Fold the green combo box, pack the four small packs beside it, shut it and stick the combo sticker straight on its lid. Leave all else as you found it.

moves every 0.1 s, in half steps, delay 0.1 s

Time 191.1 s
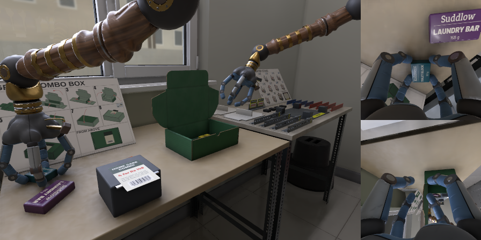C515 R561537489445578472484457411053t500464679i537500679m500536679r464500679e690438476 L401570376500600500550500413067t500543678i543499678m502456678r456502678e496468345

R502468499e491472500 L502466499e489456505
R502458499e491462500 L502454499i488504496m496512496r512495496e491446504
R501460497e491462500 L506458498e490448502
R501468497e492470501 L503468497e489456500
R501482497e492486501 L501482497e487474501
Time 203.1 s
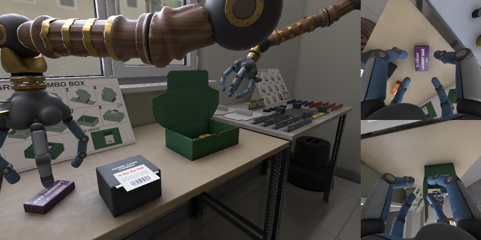C515 R561527489444578472484457411053t500464679i537500679m500536679r464500679e690428475 L422556353500600499418500443099t500559679i559500679m500441679r441500679e523478329

L501556497
L503546497
L503526497
L502508499
hold
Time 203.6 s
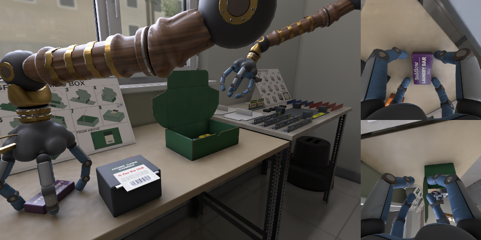C515 R561527489444578472484457411053t500464679i537500679m500536679r464500679e690428475 L422570352500600499418500443099t500559679i560500679m500441679r440500679e521478329

hold
Lt500497500i497500500m500502500r503500500
Lt500492500i492500500m500508500r508500500
Lt500488500i487500500m500512500r512500500
Lt500487500i487500500m500512500r512500500
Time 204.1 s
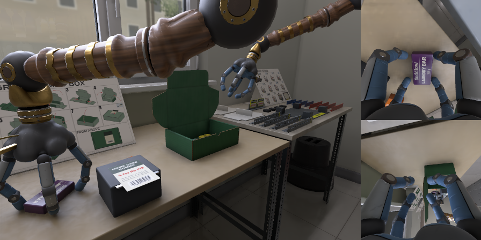C515 R561527489444578472484457411053t500464679i537500679m500536679r464500679e690428475 L422570352500600500418500443093t500556679i557500679m500444679r443500679e521478329

Lt500499499i498500499m500501499r502499499
Lt500499498i496501497m500504498r504499498
Lt500495497i490502496m500509496r509499496
Lt500492497i489501496m499511496r511499496
Lt500490498i487501497m499512497r512499497
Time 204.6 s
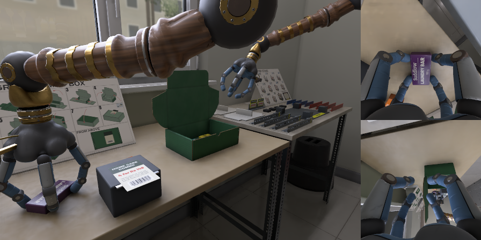C515 R561527489444578472484457411053t500464679i537500679m500536679r464500679e690428475 L422570352500600499418500443076t500548678i548499678m501453678r452501678e522478329

Li488502497m498510498
hold
Li489504496r510497497
L501494497i489505496m497510497
L501472497
L500444500
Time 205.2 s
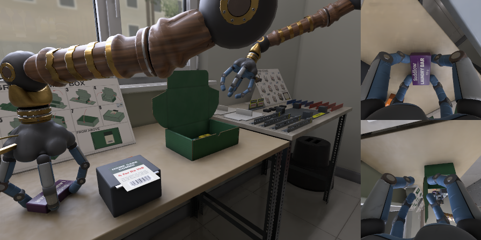C515 R561527489444578472484457411053t500464679i537500679m500536679r464500679e690428475 L422570352500600500418500443072t500546678i546498678m502455677r454502677e522478329

L500420500
L504408500500498500500i489506497m496510497r510496497
L528420519501490497500e518506512
L554442540501480497500e535510511
L574466551499476498500
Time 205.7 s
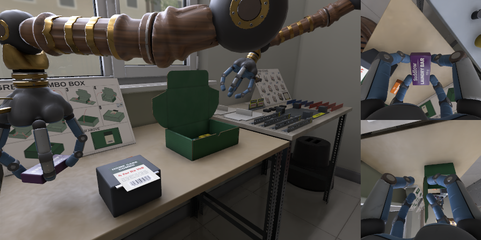C515 R561527489444578472484457411053t500464679i537500679m500536679r464500679e690429475 L424550354499600500420499440072t500546678i546498678m501455677r454502677e526480329

L583482556499474498500t500492497i489507496r510495497
L588494558499474498500
L589498560502476499500
L590502561502476499500
L589502560501474497500i489508496m495510497
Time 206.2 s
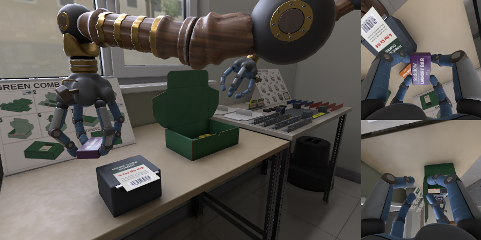C515 R561527489444578472484457411053t500464679i537500679m500536679r464500679e690428475 L446545369499600500436499423072t500546678i546499678m502455677r454502677e541485325

L589500560501474497500
L589500560501474497500
L589500560501476497500
L588500558501476497500
L587498560502476499500i489509496m494509497r509494497
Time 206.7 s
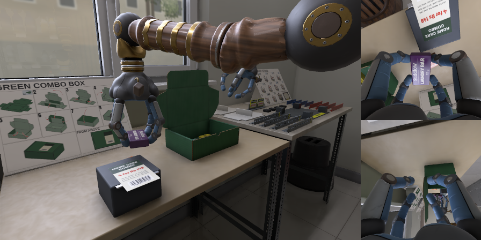C515 R561527489444578472484457411053t500464679i537500679m500536679r464500679e690428475 L471546386499600499457499410072t500546678i546499678m502455677r455502677e551487320

L586500559502476499500
L585498561501478497500
L585498561501482497500
L583498562502486499500
L582500563502488499500
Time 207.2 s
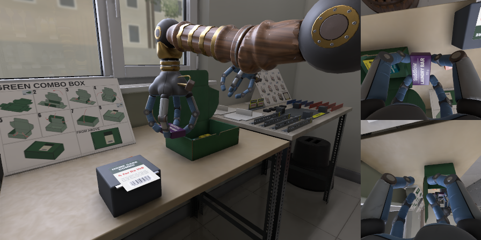C515 R561527489444578472484457411053t500464679i537500679m500536679r464500679e690428475 L495546403500600499477499403072t500546678i546499678m501455677r454501677e556487319

L582500565499492498500
L581500567499494498500
L578500571502496499500
L576504570
L575504572m493509497r509493497
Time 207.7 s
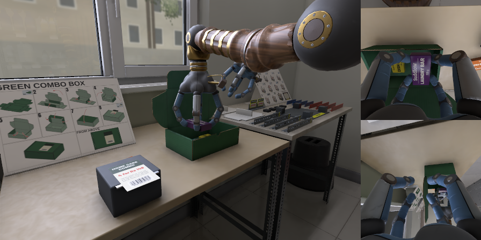C515 R561527489444578472484457411053t500464679i537500679m500536679r464500679e690428475 L517546422500600499485499401072t500546678i546499678m501455677r454501677e557487326

L571506568502500499500
L545502544
hold
hold
L498498494
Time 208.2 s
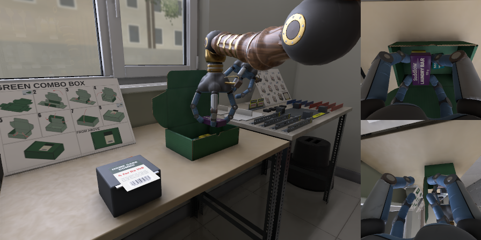C515 R562527489444578472484457411053t500464679i537500679m500536679r464500679e690428475 L532548436499600499486499401072t500546678i546499678m501455677r454501677e557485335

Lm492509497
L499498498
hold
L498496496
hold
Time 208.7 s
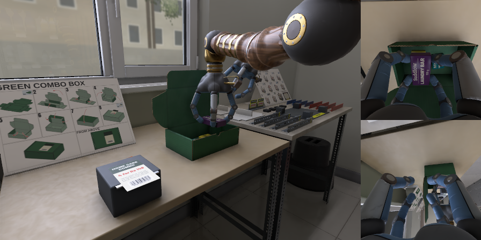C515 R561527489444578472484457411053t500464679i537500679m500536679r464500679e690428475 L531548436500600500485500401072t500546678i546499678m501455677r454501678e557485335

L498498496
hold
hold
L505522511
L508548523t501492497m491509497
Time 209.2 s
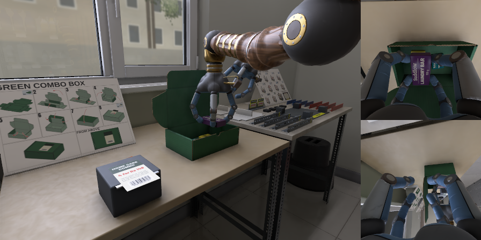C515 R561527489444578472484457411053t500464679i537500679m500536679r464500679e690428475 L531548436500600500486500401072t500546678i546499678m501455677r454501678e557485335

L507556521
L503550512
L499540503
L499530498
L499514498
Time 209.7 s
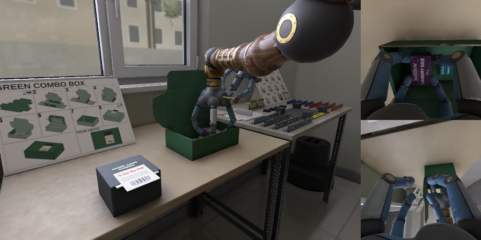C515 R561527489444578472484457411053t500464679i537500679m500536679r464500679e690428475 L532562440500600499485499401072t500546678i546499678m501455677r454501678e556483339

L501502497
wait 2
L499498498t501494498i492504498m496507498r507496498
Lt500498499i497502499m498502499r502498499
L499498498500498500500t500501500i501500500m500499500r499500500
Lt500501500i501501500
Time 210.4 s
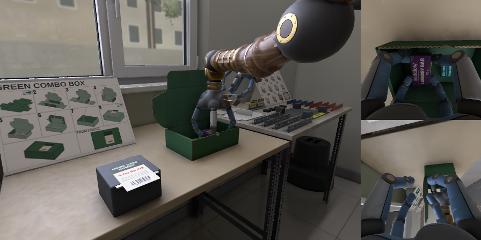C515 R561527489444578472484457411053t500464679i537500679m500536679r464500679e690428475 L532564440500600500485500401073t500546678i546498678m501455677r454502678e556483339

Lt500502500i502501500m499498500r498499500
Lt500502500i502501500m499497500r497499500
Lt500506500i506501500m499493500r493499500
Lt500510501i510502501m499489501r490498501
Lm499491501
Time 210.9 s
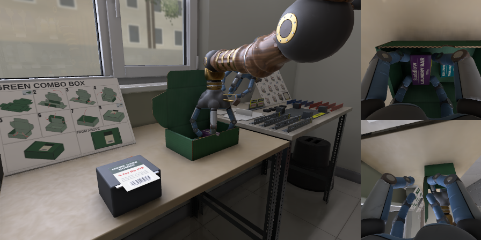C515 R561527489444578472484457411053t500464679i537500679m500536679r464500679e690428475 L532564441500600500486500401084t500552678i552499678m501449678r448501678e556483339

Lm499495501
Lt500501500
hold
L500494496
L501470497
L499442494
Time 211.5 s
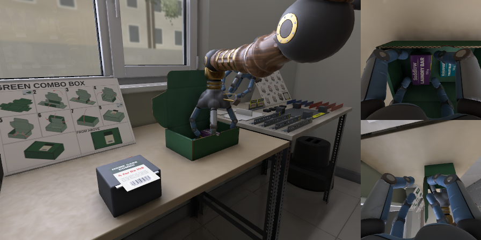C515 R561527489444578472484457411053t500464679i537500679m500536679r464500679e690428475 L532563440500600499486499401097t500559679i558500679m500442679r442500679e556483339

L493426473
L484430448
L462454432
L438478427
L424490426497498499500
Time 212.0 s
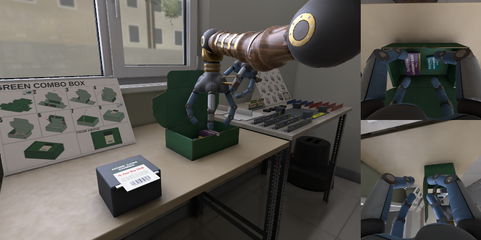C515 R562527489444578472484457411053t500464679i537500679m500536679r464500679e690428475 L526547430500600500486500401097t500559679i558500679m500442679r442500679e557486331

L422492429497496499500
L422496431497494499500
L422498431497494499500
L420498432497492499500
L420498436497492499500
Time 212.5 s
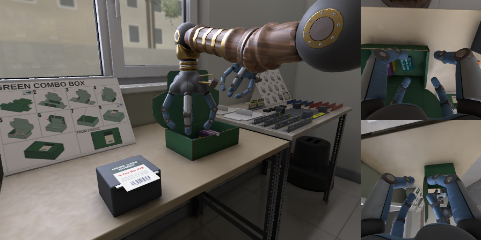C515 R561527489444578472484457411053t500464679i537500679m500536679r464500679e690428475 L505546411501600499490499400097t500559679i558500679m500442679r442500679e556487322

L418498442497492499500
L414500448497492499500
L408500455497492499500
L405500461498490501500
L403498468498490501500
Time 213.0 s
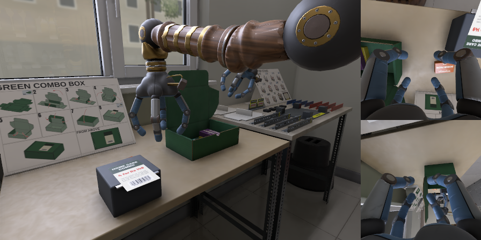C515 R561527489444578472484457411053t500464679i537500679m500536679r464500679e690428475 L481546397504600497498497400097t500559679i558500679m500442679r442500679e552487323

L406500469497492499500e461486545
L409508465497492499500
L418514466498492501500
L450510476
L485502491
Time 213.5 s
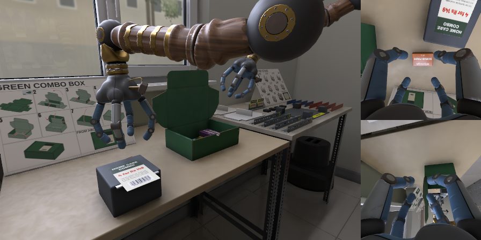C515 R561527489444578472484457411053t500464679i537500679m500536679r464500679e690428475 L457548389506600496506496400097t500559679i558500679m500442679r442500679e541483333

hold
L502498499
hold
hold
L500536500
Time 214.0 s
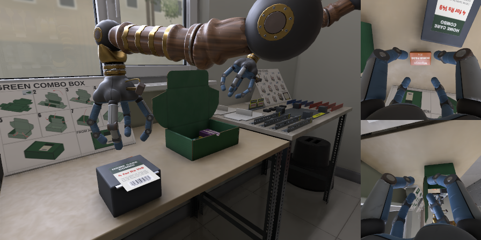C515 R562527489444578472484457411053t500464679i537500679m500536679r464500679e690428475 L457548389505600496506496400097t500559679i558500679m500442679r442500679e540483333

L501570502
L500578500500502500500
L501566497
L503554497
L501544497
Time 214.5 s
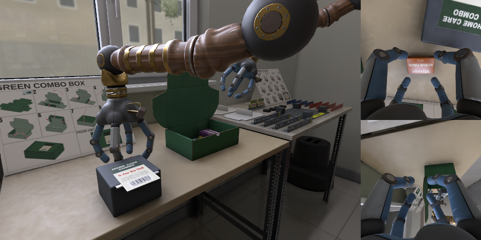C515 R561527489444578472484457411053t500464679i537500679m500536679r464500679e690428475 L457565389505600495505495400097t500559679i558500679m500442679r442500679e539482334

L501524497
hold
hold
L501502497t500497500i497500500m500503500r502500500
L499502498t500492500i492500500m500508500r508500500
Lt500488500i488500500m500512500r511500500
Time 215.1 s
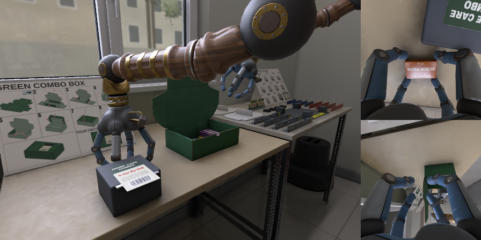C515 R561527489444578472484457411053t500464679i537500679m500536679r464500679e690428475 L457569389505600495504495400096t500558679i558500679m500442679r442500679e539482334

Lt500493500i493500500m500506500r507500500
Lt500498499i496500499m500504499r504500499
L499494498t500495498i491499497m501510497r509501497
L498470501t500491496i486499495m501514495r514501495
L497440503t500491497i488498496r512502496
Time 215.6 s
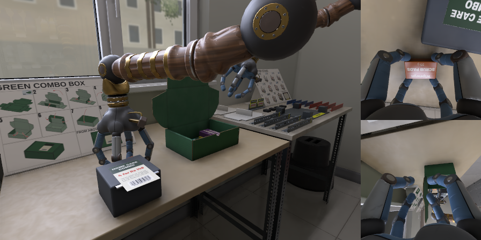C515 R561527489444578472484457411053t500464679i537500679m500536679r464500679e690428475 L457569389505600496505495400081t500550679i550501679m499450679r450499678e539482334

L500418504m503510497r511503497
L507412506i492495498r509506498
L533424512500504500500m505509498
L562444517501508502500i491494498m506509498r509507498
L582470519503510501500
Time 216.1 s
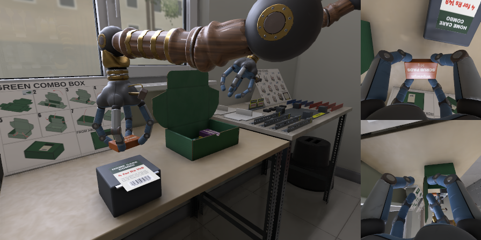C515 R561527489444578472484457411053t500464679i537500679m500536679r464500679e690428475 L459550391504600496504496400076t500548678i547503677m497453677r452497677e541483332

L594488520502510499500r509508497
L597496523502510499500
L597500528503510501500i491493497m507509497r509509497
L593502534503510501500
L590500542502510499500
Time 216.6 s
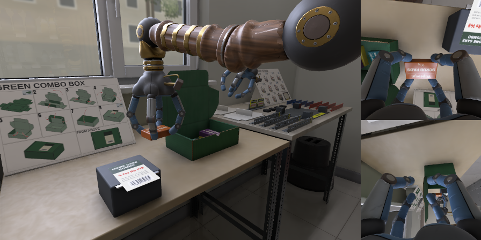C515 R562527489444578472484457411053t500464679i537500679m500536679r464500679e690428475 L484545398501600498495498400076t500548678i547502678m497453678r453498677e553487322

L587500550502508499500i491492497m508509497r509510497
L581500556502506499500
L576500561502504499500
L573502564502504499500m509508497
L567508569
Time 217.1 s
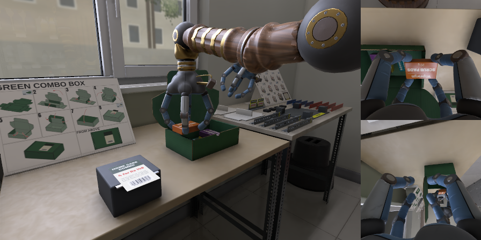C515 R561527489444578472484457411053t500464679i537500679m500536679r464500679e690428475 L507546413500600499488499401076t500549678i547502678m497453677r452498677e556487322

L555512568502502499500
L532506543i491491497m510508497
hold
L499498498
hold
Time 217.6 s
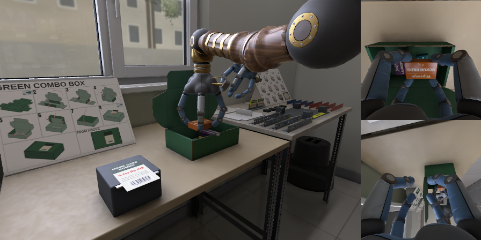C515 R561527489444578472484457411053t500464679i537500679m500536679r464500679e690428475 L519548427500600499486499401076t500549678i547502678m498453677r453498677e556486329

L497502497
L485522500
L476546504
L479554502
L487550501
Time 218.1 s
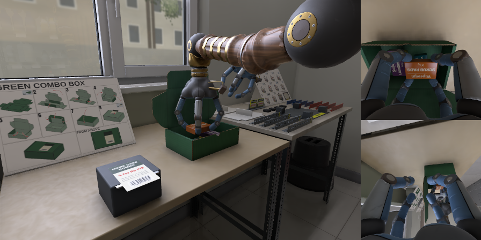C515 R562527489444578472484457411053t500464679i537500679m500536679r464500679e690428475 L516553427500600499486499401076t500549678i547502678m498453677r453498677e555486330

L493540499
L498530496
L501514497
L501504497
hold
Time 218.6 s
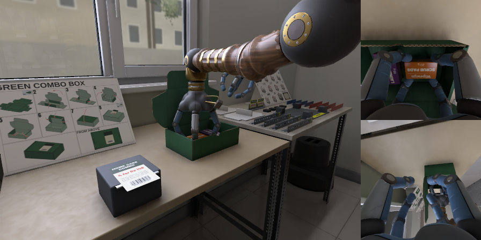C515 R561527489444578472484457411053t500464679i537500679m500536679r464500679e690428475 L514563428500600499486499401076t500549678i547502678m498453677r453498677e555485331

hold
Lt500494498i493493498m507507498r507507498
Lt500498500i498497500m503502500r502503500
Lt500501500i501500500m500499500r499500500
Lt500501500i501500500m500499500
Lt500502500i502499500m501498500r498501500
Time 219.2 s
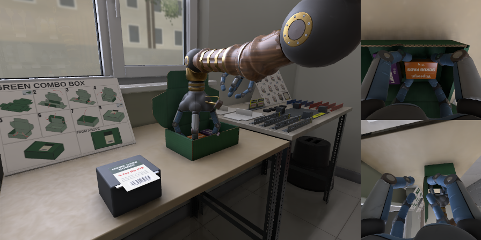C515 R561527489444578472484457411053t500464679i537500679m500536679r464500679e690428475 L514563428500600500486500401079t500550678i548503678m497452678r451497678e555485331

Lt500502500i503499500m501498500r498501500
Lt500506500i507498500m502493500r494502500
Lt500509500i510498500m503490500r491503500
Lt500506501i507498501m502492501r493502501
Lm501496501
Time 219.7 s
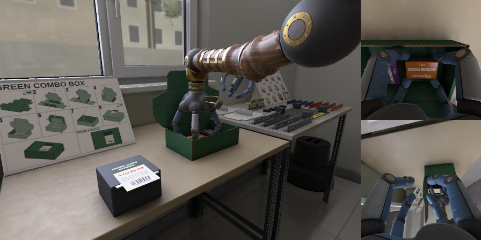C515 R561527489444578472484457411053t500464679i537500679m500536679r464500679e690428475 L514563428500600500486500401095t500558678i557501678m499444678r443499678e555485331

hold
hold
L499494498
L499470498
L504442498
L526428495
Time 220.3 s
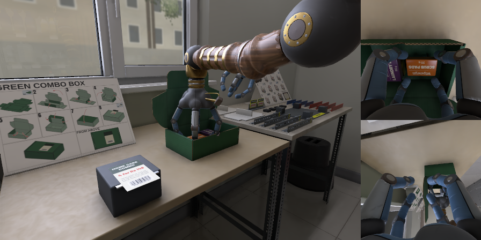C515 R561527489444578472484457411053t500464679i537500679m500536679r464500679e690428475 L514559428500600500486500401099t500559679i559500679m499441679r441500679e555485331

L544432492
L536458493
hold
hold
hold
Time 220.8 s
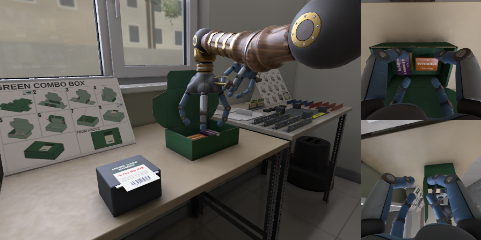C515 R562527489444578472484457411053t500464679i537500679m500536679r464500679e690428475 L521548427500600500486500401099t500559679i559500679m500441679r441500679e556486329

L465484474514528498500t500497500i497500500m500503500r503500500
L435470450530556498500t500491500i491500500m500508500r508500500
L425466437533564496500t500487500i488500500m500512500r512500500
L425466437534564498500t500487500i488500500m500512500r512500500
L425466443532562499500t500487500i488500500m500512500r512500500
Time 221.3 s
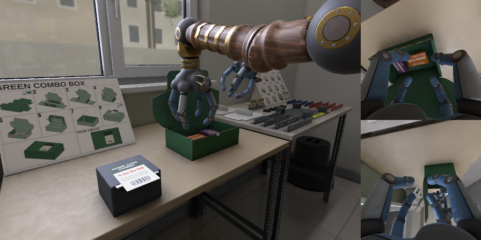C515 R561527489444578472484457411053t500464679i537500679m500536679r464500679e690428475 L508542418506598518450519415079t500548679i549500679m500450679r450500679e558488318

L424468450532560497500t500494500i489500500m500511500r511500500
L418472461532560497500t500495500i494500500m500505500r505500500
L411474475532560499500t500499500i499500500
L406478490530560498500t500493497i493500497m500507497r507500497
L406482510530558498500t500498499i497500499m500502499r502500499e416474588
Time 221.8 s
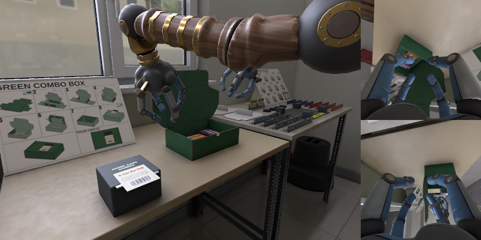C515 R562527489444578472484457411053t500464679i537500679m500536679r464500679e690429475 L486534409525589539415539465058t500538679i538500679m500461679r461500679e553487317

R485504485 L413486531528556499500t500495498i492500497m500507498r507500498e408464594
R454516459501498502500 L426492551526552500500t500493497i489500495m500511496r511500496e403454592
R443522448 L443496551520540500500t500492497i488500496m500512496r512500496
R464512468 L473496529512520502500t500505503i507500504m500494503r494500503
Lt500508504i511500505
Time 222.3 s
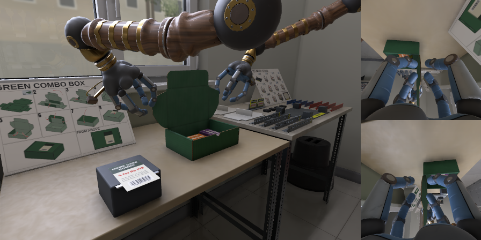C515 R552531482444578472485457411053t500464679i537500679m500536679r464500679e684431476 L467531420546578542412544516035t500528675i525500674m500474674r474500674e529478340

L505498496
hold
hold
hold
hold
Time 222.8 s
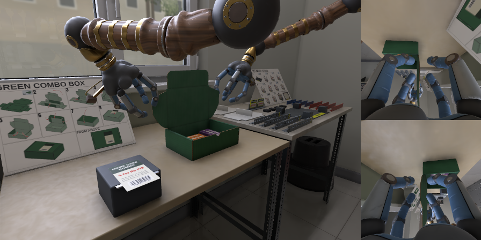C515 R553531481444578472485457411053t500464679i537500679m500536679r464500679e683431476 L467531420545578543411543516054t500536679i536500679m500463679r463500679e528477341

R499498498
R499498498
hold
L501500497
hold
